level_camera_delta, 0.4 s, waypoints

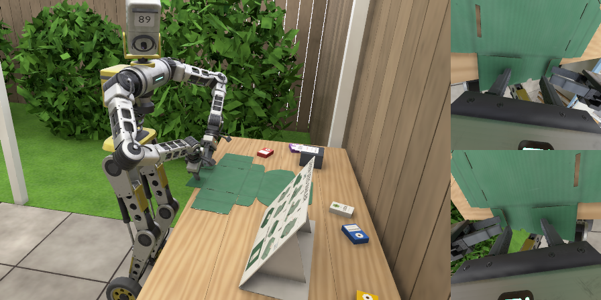R -81 707 1391, 14 82 55, -20 57 -80, 60. L -57 707 1487, -14 82 -56, -21 -57 -79, 60. Base. Camera 749, 2 39 92, 100 -5 0

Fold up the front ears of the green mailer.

R497472491498500500501 L502472509502500500501 B500500500
